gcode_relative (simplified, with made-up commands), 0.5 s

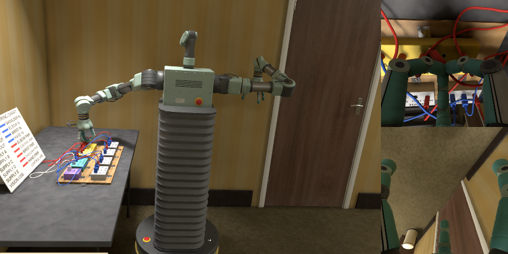R 232 -474 367, 0 0 -100, 100 0 0, 142, tips 0 -82 147, 71 41 147, -71 41 147. L 65 588 80, 7 -5 -100, 84 54 4, 1, tips 0 9 133, 7 -2 129, -6 -6 134. Base. Camera -1734 146 719, 96 -10 -27, -8 -99 7

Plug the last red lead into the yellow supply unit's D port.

T1 G91 G1 X-0.3 Y-0.4 Z-0.1
T2 G91 G1 X-0.1 Y-0.2 Z0.7 A1.4 B1.8 C0.0 S0.0
